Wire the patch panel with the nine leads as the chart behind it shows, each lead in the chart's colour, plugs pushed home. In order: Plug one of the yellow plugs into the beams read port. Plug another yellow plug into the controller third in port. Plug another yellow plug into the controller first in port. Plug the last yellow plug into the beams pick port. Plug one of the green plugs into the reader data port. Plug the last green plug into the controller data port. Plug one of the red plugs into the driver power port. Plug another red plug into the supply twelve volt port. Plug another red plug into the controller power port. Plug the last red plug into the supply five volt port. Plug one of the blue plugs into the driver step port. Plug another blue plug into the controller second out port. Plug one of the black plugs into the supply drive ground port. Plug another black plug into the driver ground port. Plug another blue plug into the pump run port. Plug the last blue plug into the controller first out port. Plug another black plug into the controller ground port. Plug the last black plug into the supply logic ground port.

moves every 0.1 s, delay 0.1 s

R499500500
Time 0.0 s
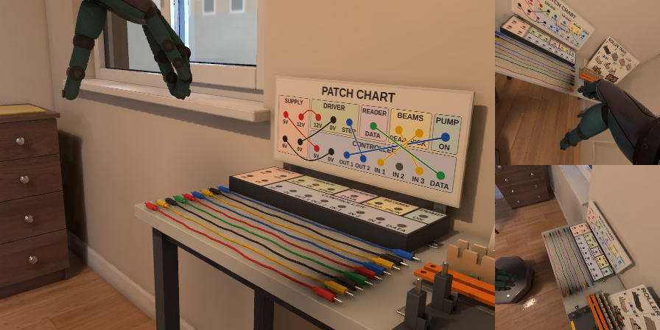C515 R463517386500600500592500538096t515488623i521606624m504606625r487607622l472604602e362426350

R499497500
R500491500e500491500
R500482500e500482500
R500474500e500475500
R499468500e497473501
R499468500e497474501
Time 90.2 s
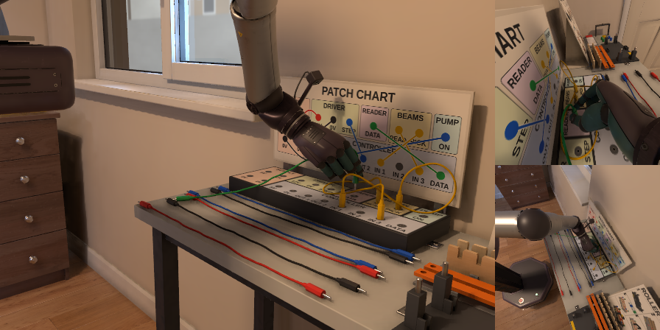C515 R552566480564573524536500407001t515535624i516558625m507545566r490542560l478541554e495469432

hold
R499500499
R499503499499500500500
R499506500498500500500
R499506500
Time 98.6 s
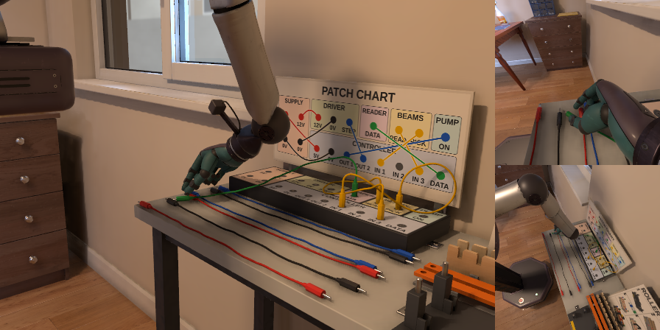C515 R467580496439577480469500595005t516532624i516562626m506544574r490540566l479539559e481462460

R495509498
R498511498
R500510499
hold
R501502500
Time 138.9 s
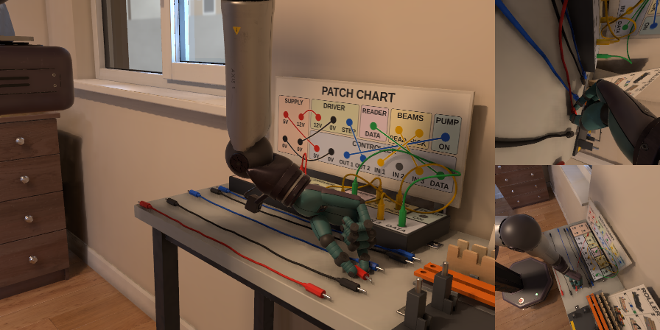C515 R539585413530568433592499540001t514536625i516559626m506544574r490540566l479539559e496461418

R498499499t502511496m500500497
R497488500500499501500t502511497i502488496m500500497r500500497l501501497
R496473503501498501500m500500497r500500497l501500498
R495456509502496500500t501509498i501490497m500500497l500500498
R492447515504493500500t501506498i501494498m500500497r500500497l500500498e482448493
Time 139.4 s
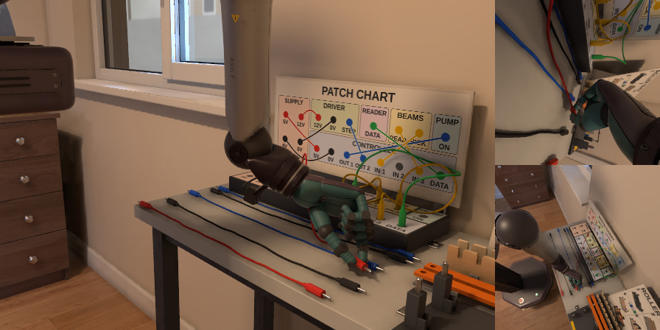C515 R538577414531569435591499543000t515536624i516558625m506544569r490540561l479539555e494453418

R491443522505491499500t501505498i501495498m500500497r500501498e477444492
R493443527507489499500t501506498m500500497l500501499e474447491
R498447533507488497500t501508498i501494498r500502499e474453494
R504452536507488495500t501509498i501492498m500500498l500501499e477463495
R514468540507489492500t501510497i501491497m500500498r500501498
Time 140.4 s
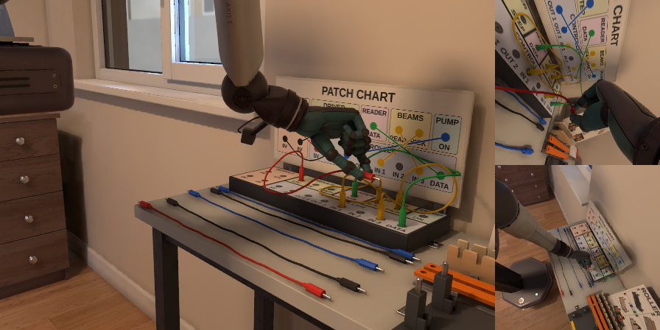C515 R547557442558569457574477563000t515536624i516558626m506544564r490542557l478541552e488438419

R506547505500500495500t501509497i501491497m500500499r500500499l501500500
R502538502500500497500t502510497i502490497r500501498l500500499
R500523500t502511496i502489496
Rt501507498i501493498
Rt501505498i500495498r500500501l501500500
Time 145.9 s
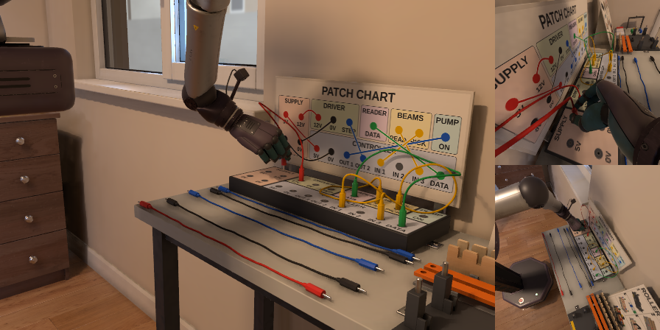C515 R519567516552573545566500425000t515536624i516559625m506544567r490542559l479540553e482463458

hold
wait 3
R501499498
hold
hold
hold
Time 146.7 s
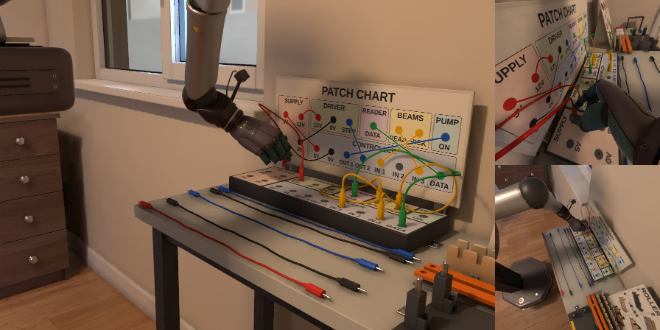C515 R519567516552573545566500424000t515536624i516559625m506544567r490542559l479540553e482463458

hold
R499501499501500501500
R499503500
R499504500502500502500
R499505500
hold
R499503499
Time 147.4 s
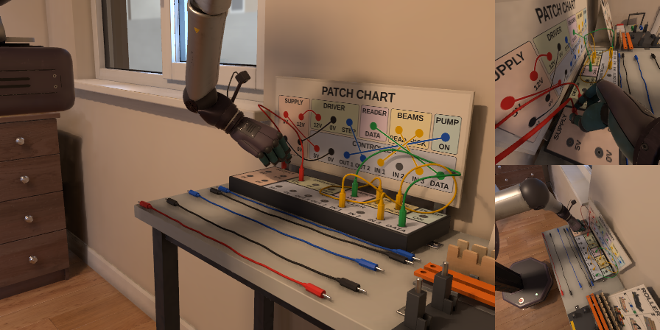C515 R519568516551573546565502424000t515536624i516559625m506544567r490542559l479540553e483464458

R500503499
R500504499
hold
hold
hold
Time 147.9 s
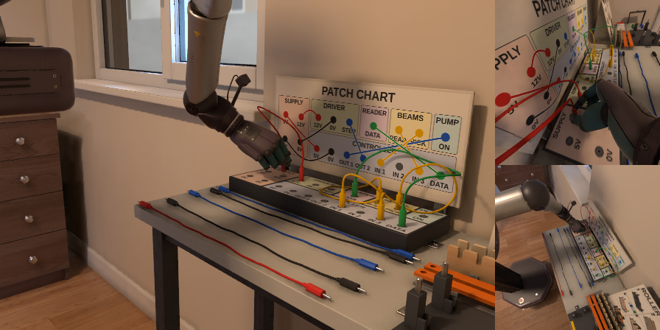C515 R519570516550573546566502425000t515536624i516559625m506544567r490542559l479540553e483466458

R499500499t501507498i501493498r500500501l500500501
R499501499t501512496i502488496r499500500
R498504500t501516494i502484494m500501498r500500499l500501499
R498507500i502484494r500501497l500501498
R498510500t502518494i503483493m500501497
R498511500t502521492i504479491r500501498l500501498
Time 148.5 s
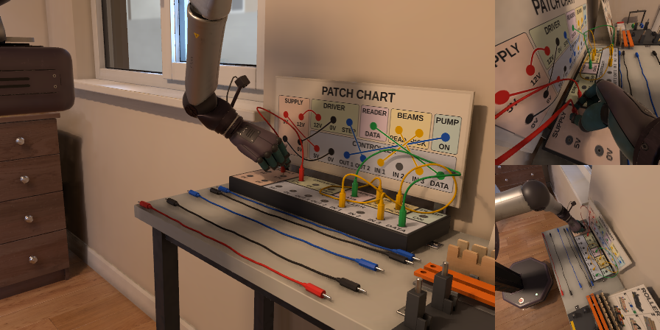C515 R519571516551573546565502424000t515537624i516558625m506544565r490542558l478541553e483466459

R498511500t502524490i504476489
R497511500t502527488i504473487m500500499
Rt502530486i505470485
Rt502532484i505467482
Rt503532483
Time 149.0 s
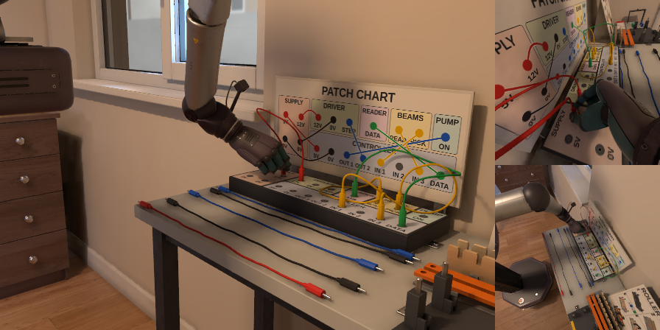C515 R519573516551573546565502424000t516538624i517558625m506545563r490543556l478542551e482469460

Rr500500499
hold
Rt502525489i504474488
R499501499t501509497i501491497r500500501
R500498498t500499500i500501500
R500496497t500497500i500503500
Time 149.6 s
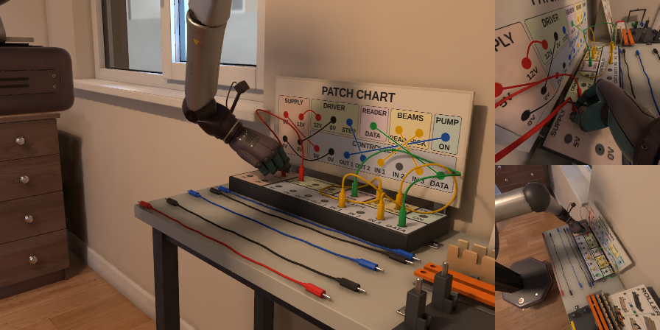C515 R519574516551573546566502424000t516537624i517560626m506545563r490543556l478542551e483468460

R499492496t500497500i500503500
R496485494t500498500
R493480492i499500500
R494483493t500498500m500500502r500499501l500499501
Rt499497500i499500500m500498504r500499502l500498504
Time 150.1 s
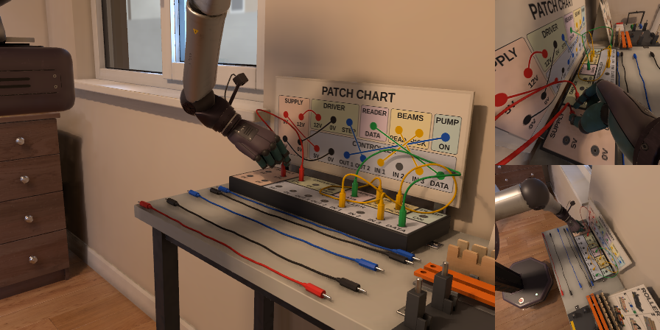C515 R517569514550573546566502425004t516534624i516562626m506545563r490543557l478542551e483464458

Rm500499507r500497504l501497504
Rm500500504r500499506l501499505
Rm500500502r500500504
R499497499m500500502r500500504l500500503
R498486498500498501500t500499501r500500502
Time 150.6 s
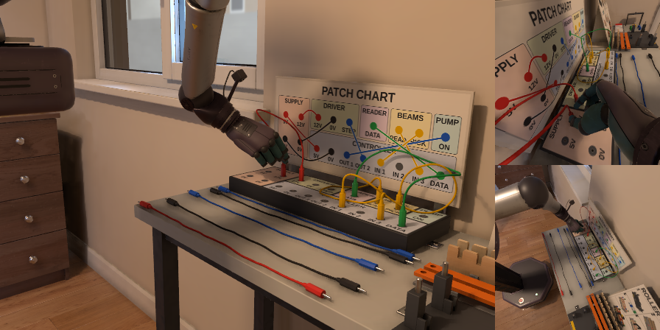C515 R517567514550573546566502424007t515531624i516562626m506543569r490541563l478540557e483462457

R497474496499495501500m500500502r500500502l500500502
R495466492498489503500m500500502r500500502
R491465489497484504500m500500502l501500501e502460471
R487471487497481504500m500500502
R484478486497479504500m500500502
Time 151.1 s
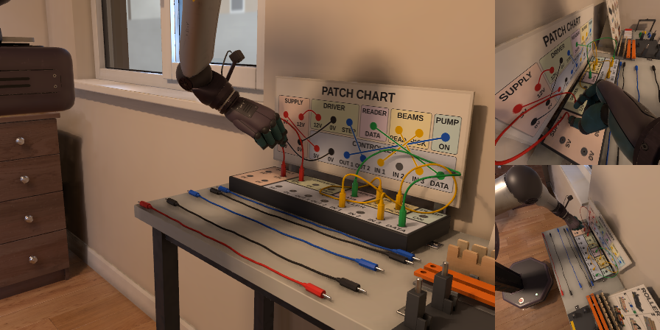C515 R513555511539577551577503437008t515530625i516562626m507543573r490540566l479539560e483448448

R481486486497479504500
R479490486497479504500
R476495485498479504500
R474498484499479504500
R471502483499479504500
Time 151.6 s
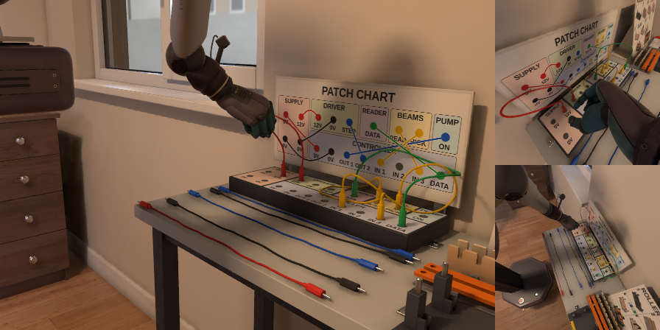C515 R503551505516580557593506465008t515530625i516562626m507543574r490540566l479539560e483437437

R470504484500479504500
R468507484501478503500e509502474
R467509484501478503500e511507473
R466512484501479502500
R465514484502479502500
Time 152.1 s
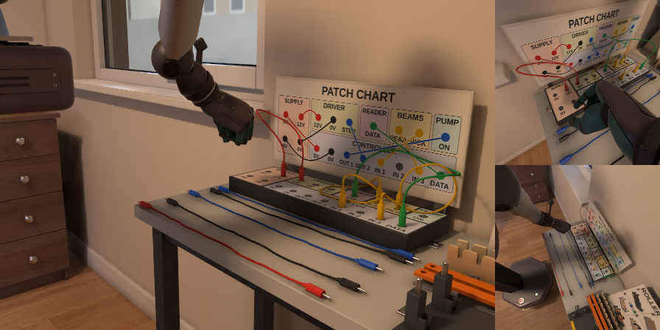C515 R488554498493581559599510497008t515530625i516562626m507543574r490540566l479539560e486437426

R464515484503479501500
R463516483503479501500
R463517484503479500500
R462518484503479499500
R463519485504479499500
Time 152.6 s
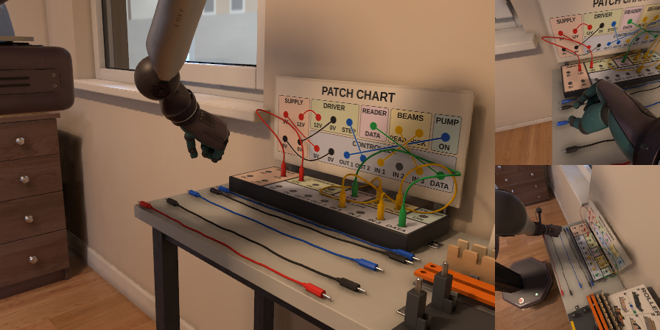C515 R471562491474578556595510529008t515530625i516562626m507543574r490540566l479539560e493448417

R463520485504479498500
R464520485504480498500
R464521486504480497500
R466522487504480497500
R469524488504481496500
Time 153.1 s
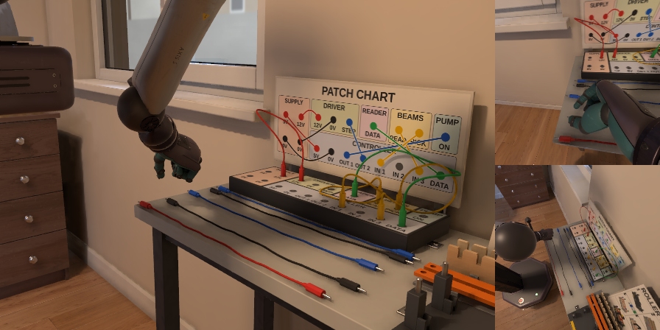C515 R457570485461577551583505555008t515530625i516562626m507543574r490540566l479539560e497460411

R476525490503484497500
R483524492502489497500
R491516496501494499500
R496508498
R498502499500499500500
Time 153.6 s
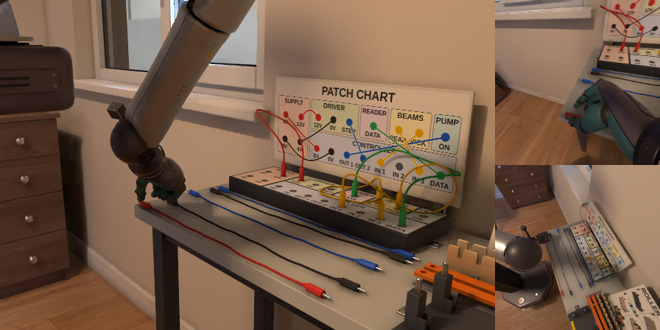C515 R448580482455577546571500570008t515530625i516562626m507543574r490540566l479539560e499473409

R499500499
hold
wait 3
R500500501
hold
hold
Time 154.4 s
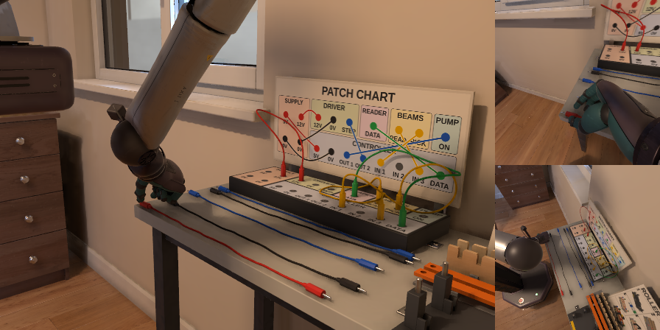C515 R448580482455577546571500570008t515530625i516562626m507543574r490540566l479539560e499473409

hold
R498504499500502500500
R496509499500504500500
R496513499
R497513499
R499509499
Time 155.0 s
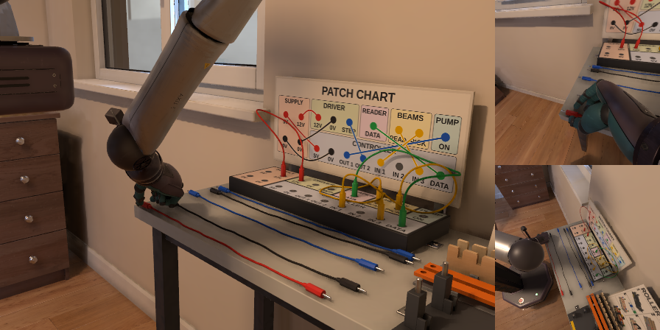C515 R447583482456577547573500568008t515530625i516562626m507543574r490540566l479539560e499477410

hold
Ri499501500
hold
Rt500506499i500496500
hold
Rt500506500i500496500
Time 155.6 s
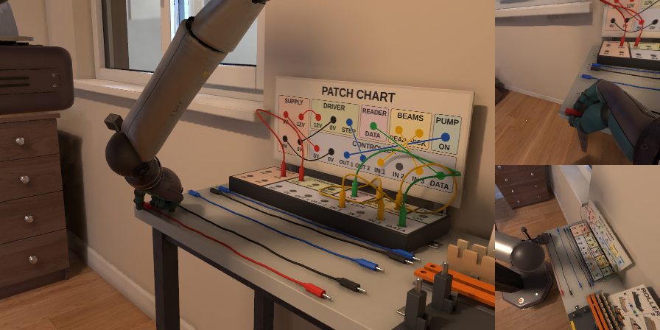C515 R447584482457576548574499568006t515531625i516562625m507543574r490540566l479539560e499479410

Rt500504500i500494500
Rt500499500
Rt500502499i500496498
Rt501507498i501492497m500500498r500500498l500500498
Rt501512496i502488495m500500497r500500497
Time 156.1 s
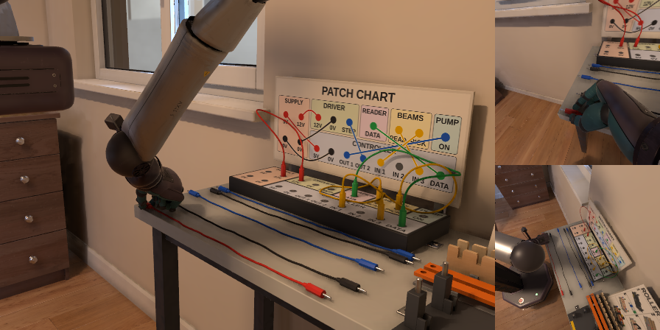C515 R448584482457576548574499568001t515535624i516559627m507543574r490540566l479539560e499479409

R501496499500500500500i501489496m500500497l501500497e500496495
R506485500501500499500i501488496m500500497r500500497
R518475502502500497500i501489496m500500497r500500497l501500497
R531470504504500495500t500507498i501492498m500500497r500500497
R544472507506500493500t501505499i501496499m500500497r500500497l500500498
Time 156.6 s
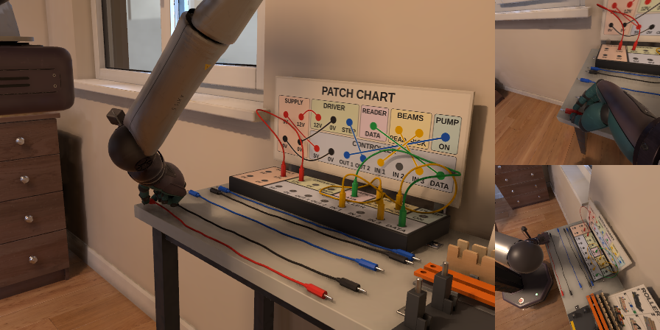C515 R450580482458577549574498568000t515537624i516558625m507543569r490540562l479539556e499475407

R552477509507500493500m500500497l500501498
R556482512506500493500m500501498r499501499l500501499
R558487514506501493500m500501500l500501500
R558491516506501493500
R558496517506501494500
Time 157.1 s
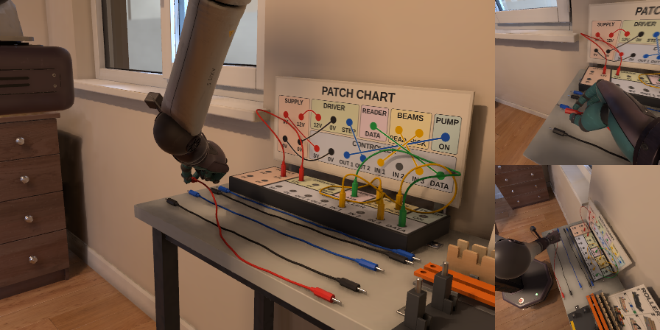C515 R473571488466576555573484567000t515537624i516558626m507544566r490541559l479540553e497464400

R555500518505501495500
R552504518504502496500
R543508516503502496500t500506498i500493498
R532513513t501507498m500500499r500501499l500500499e503522504
R519513509t500508497i501491497m500500498r500501498e502519502
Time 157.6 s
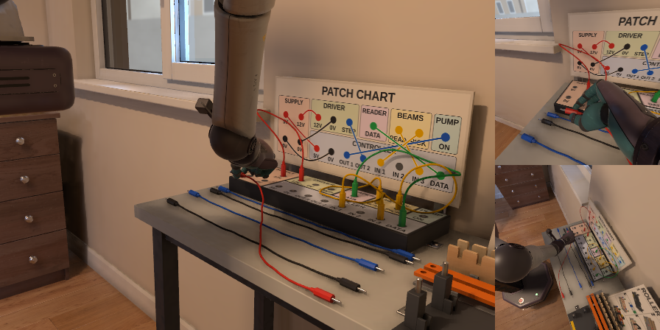C515 R497571496472574561572474564000t515537624i516558626m507545567r490541559l479541554e497468399

R509508504501501499500t500505498i501495498e501512501
Rm500499500e501503503
Rr500500501
Rt501505499m500500501l501500501
hold
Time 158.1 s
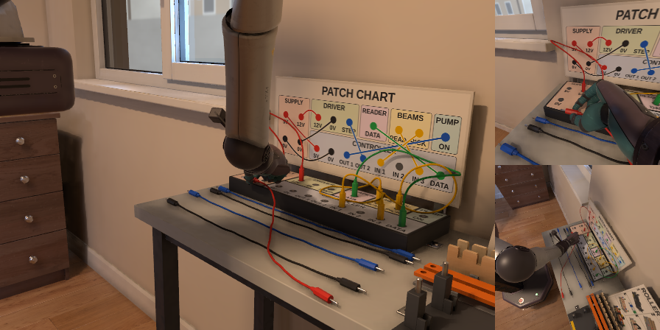C515 R502575498474574563573472563000t515536624i516558625m507544566r490542558l478541553e498472400

hold
R499502500t500504499i500496499m500500501
R500504500r500500501l500500501
R500506500m500500502
R500506500
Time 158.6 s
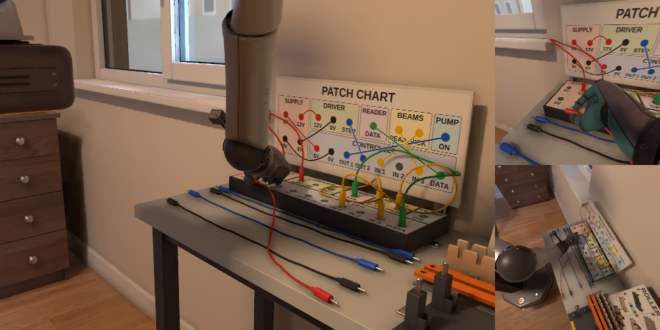C515 R502576498474573563573472563000t515536624i516558625m507544567r490542560l479541554e498474400

Ri501496499
R499505499t500503499i501496499r500499501l500499501
R499503499t499502499m499499501
Rt499501500i500496499m499499502r500499502l501499502
hold
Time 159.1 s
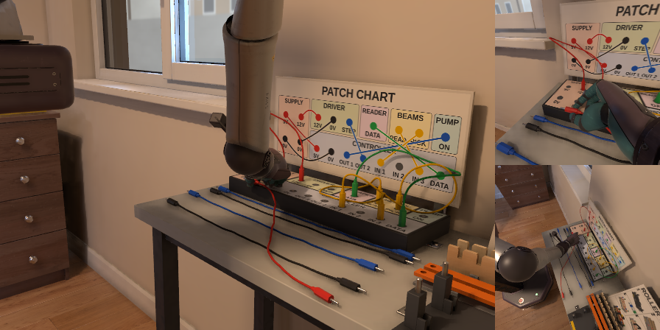C515 R503577498474573563573472563000t516537624i516560626m507544568r490541561l478540555e498474401

R499501499499500499500t499503499i500495498m500500502r500500502
R499492496499499494500t500508497i501491497m500501500r500501500
R500481492499498489500t501511496i502487496m500500497r500501497l500501498
R501474491500497483500t501510497i502490497
R501474491499497480500t501506498i501494498m500500497l500500498
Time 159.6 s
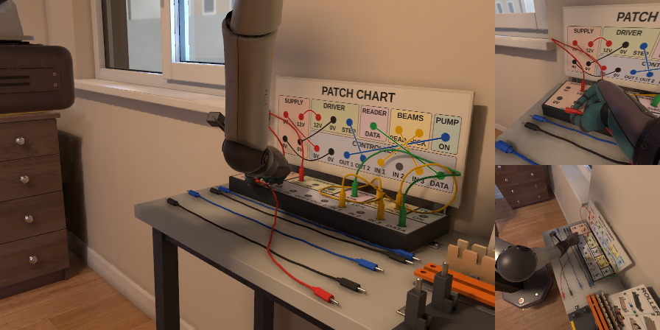C515 R503573497480576562569466564000t515536624i516558625m506544568r490541561l479540555e498469400

R501477492498497479500t501505499i500495499m500501498r500501498l500501498
R500479492498498479500
R500482493497499478500
R500483493496499478500m500500501l500500501e497485503
R501485494494500478500
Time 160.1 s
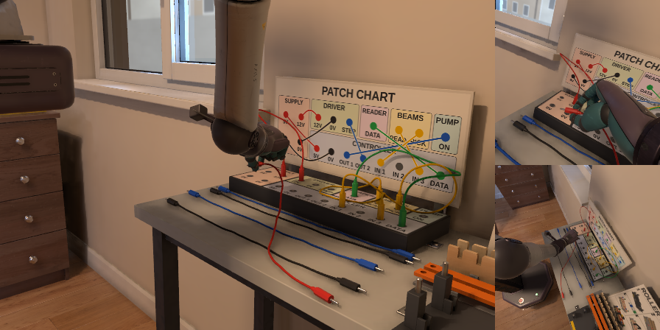C515 R505564493504580559553448567001t515536624i516559626m506544566r490542558l478541553e496460400

R501486495494501479500r500499501
R501488496493503480500
R501490497492503480500
R502491497490504481500
R502492498488505481500
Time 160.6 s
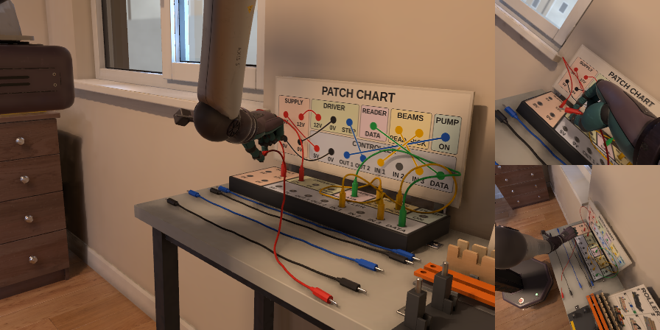C515 R507558491531581550536441572001t515536624i516559626m506544567r490541559l478541554e495454407

R503493499487506483500
R503495500486506484500
R504496502484506485500
R504498503483506486500t501506498i501494498
R505499505482506487500
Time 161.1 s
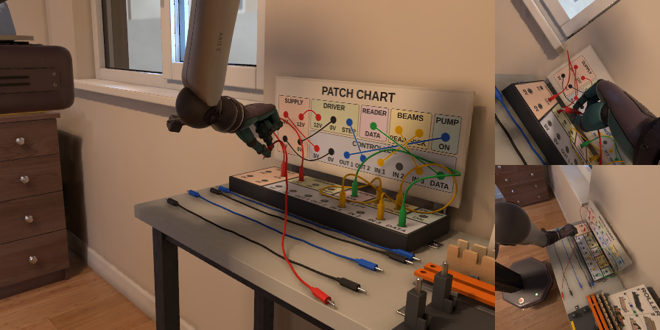C515 R509556490553579532529448580001t515536624i516559626m506544567r490541559l478541554e493449417

R505501505482506489500i501495498
R505502507481506490500i501494498e487491537
R505504507480505492500t500508498i501493498m500500499r500501499l501500499e486492536
R504506508479505493500t500509498i501492498m500500498r500501498e485494537
R505507509479504494500t500510497i501491497m500500497l500501498
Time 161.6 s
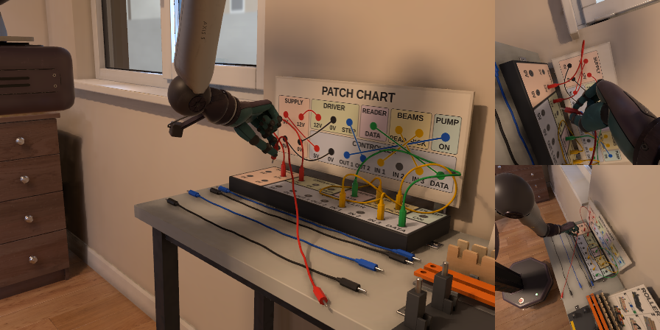C515 R512557492567574505529467590001t515536624i516559626m506544567r490542559l478541554e488445434

R504512510478503495500t501511496i501489496r499501498
R505516510479503496500t502512496i502488496m500500498l500501498
R503521508483502498500
R501523505489501499500i502489496r500500499
R500516502494501500500
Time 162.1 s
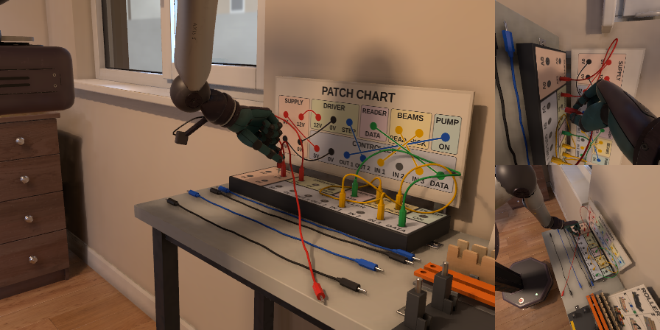C515 R515563495572566479532495595000t515537624i516558626m506545564r490543557l478542551e481445450

R500508500t501510497i501490497
Rt500506498i500494498
R500500499t500505499i500495499m500500501r500500501l501499501
Rm500500502r500499502l501499502
Ri501495498m500500503
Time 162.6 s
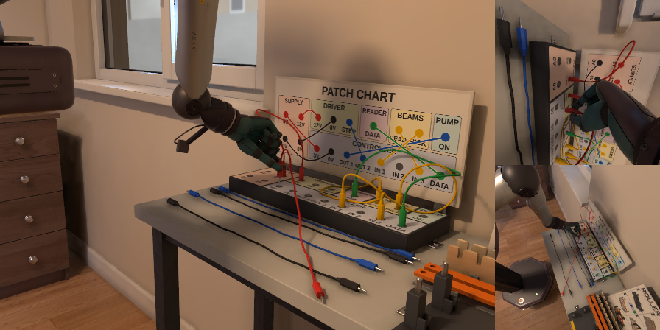C515 R515567496572565475533500594001t515536624i516559626m506545563r490543556l478542551e480448454

Rr500499502
R499502499501500498500
R498505499501500496500
R497506499
R499504500
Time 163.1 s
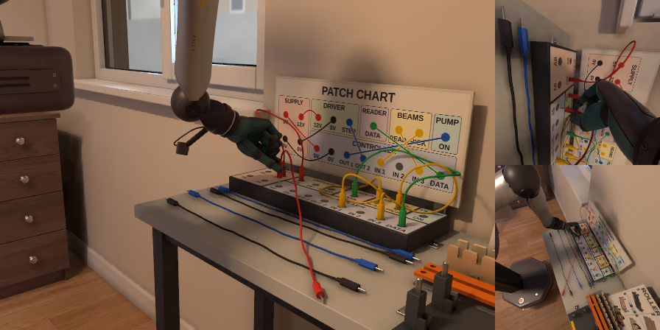C515 R515568496573563476533498594001t515536625i516559625m506545566r490541559l479541553e481450455

R500503499
R500503499
hold
R499501499
hold
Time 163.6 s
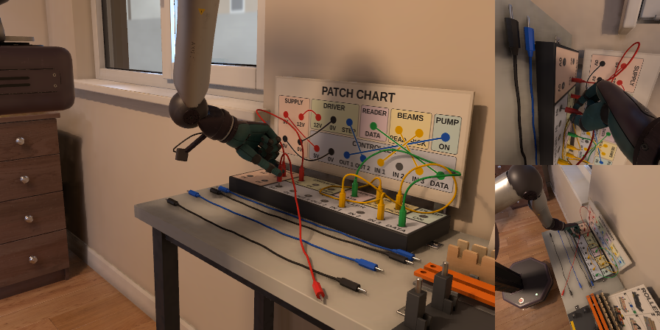C515 R515570496574562476533498594001t514536625i516559625m506545566r490541559l479541553e481452456

hold
hold
hold
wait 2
Rt502506498l500499501
hold
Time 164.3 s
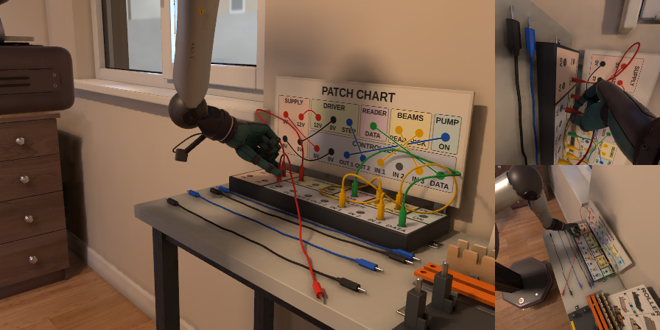C515 R515570496574562476533498594001t514536625i516559625m506545566r490541559l479541553e481452456

hold
hold
R500500498t502507498i501493499m500499501
R499502498t502512496i502488497
R499505497t502516494i502484494m500500498r500501499l500501499
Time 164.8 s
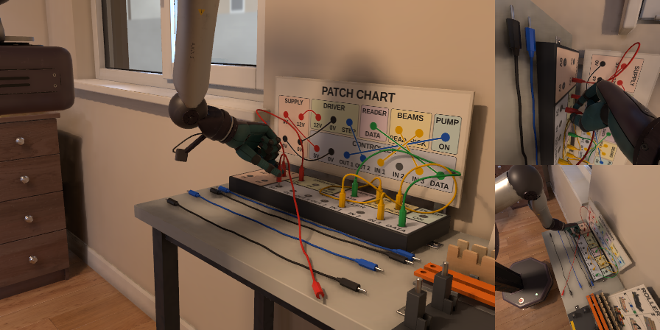C515 R515570496574562476533498594000t515537624i516559626m506544567r490541559l478540554e481452456

R498508497t503518493i503482493r500501498l501501498
R498510497t503521492i504479491m500500497
R498511497t504524490i505476489m500501498r500501498l500501498
R498511496t504526488i505472487e504511499
R498511496t506529486i506469484
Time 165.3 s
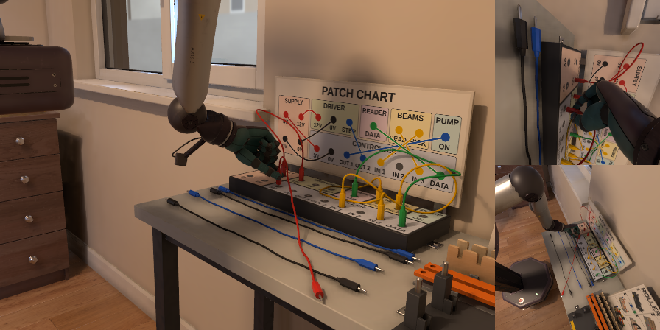C515 R514572496575562476533497594000t513538623i516559626m506545564r490543557l478542551e481455457

Rt507531484i507466482m500500499
Rr500500499
hold
hold
R500502498t504516494i503482493
R501499500t500499500i500499500
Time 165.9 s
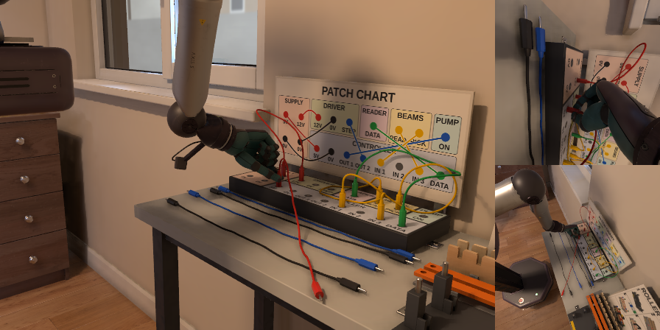C515 R514573496575562476533497594000t513539623i516559626m506545563r490543556l478542551e482456456

R500496501t500498500i500502500
R498493501t500496500i500504500
R493486502
R488478502
R484469497501501498500t500498500m500500502r500499502l500499501
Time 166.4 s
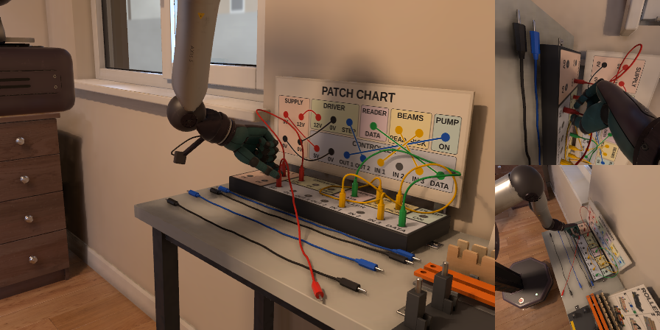C515 R513570496574562476533498594005t513535623i516563626m506545563r490543556l478542551e481454456

R484461489501502495500t501497501r500499504e490472496
R489461474503505492500i500499500m500499507l501498505e494477492
R496467459504509490500m500499504r500499506l501499503e499485490
R503478448505512490500t501499500m500499507l500499503e505496488
R507487444506515491500m500500505r500499505l501498503
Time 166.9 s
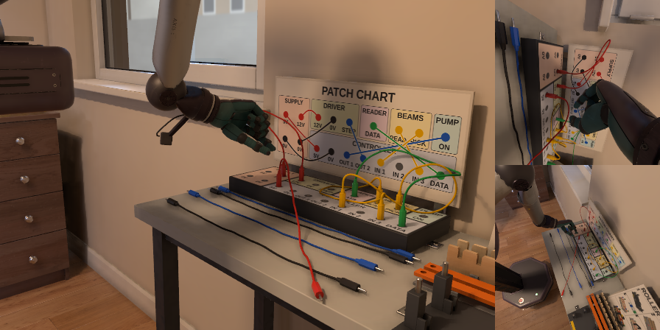C515 R508555487578556473539491592007t514531624i516563626m507544568r490541562l478540555e478443454

R509495442506517493500m500500505r500500502
R509500442506518495500r500500502l501499502
R509505443505519497500e516514482
R509508445506519499500l500501501
R509510446505519501500
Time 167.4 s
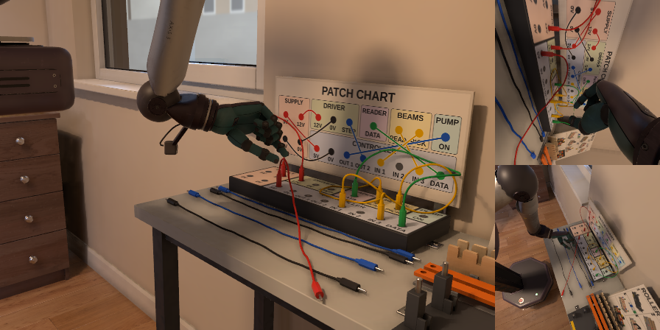C515 R513554461573553458560479577007t515531624i516563626m507544574r490541566l479538558e483446447

R509512446505519502500l500501501
R509513448504520503500e514507472
R509514449504520505500l500500501e513506469
R508515450504520506500e511504468
R508516451504520507500e509502469
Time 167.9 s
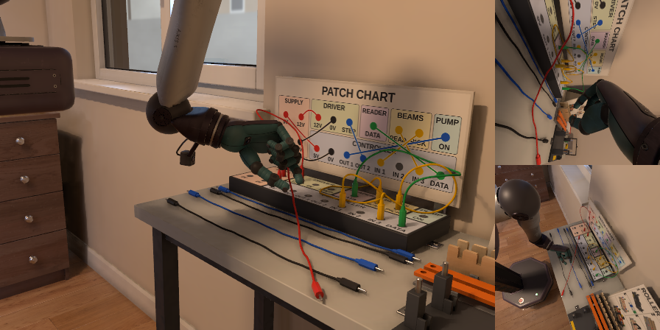C515 R517561435553561441583478552007t515531624i516563626m507544574r490541566l479539559e491450433

R508517452503520507500e508502468
R509517452502519508500
R509519453501519509500
R509520454500519510500
R509522456500518510500
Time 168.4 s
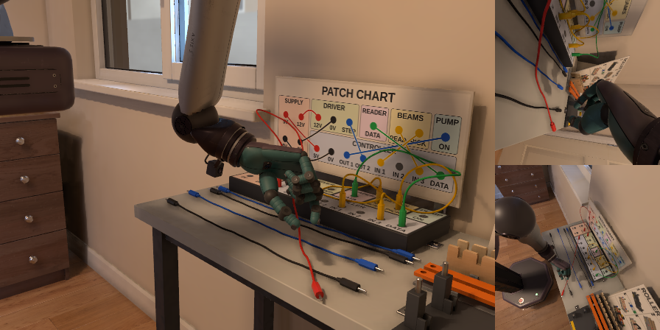C515 R520570414525567431596489524007t515531624i516563626m507544574r490541566l479539560e493451420

R509523459500516509500e505510476
R507524467499513508500e506515480
R505523477499509506500
R502516488
hold
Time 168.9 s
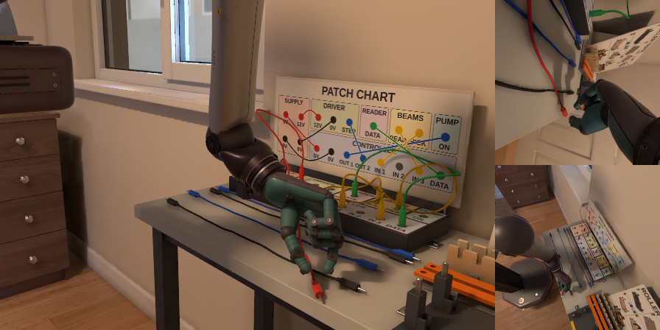C515 R522579401505568427600499506007t515531624i516563626m507544574r490541566l479539560e496456412

hold
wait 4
R499499501
hold
hold
hold
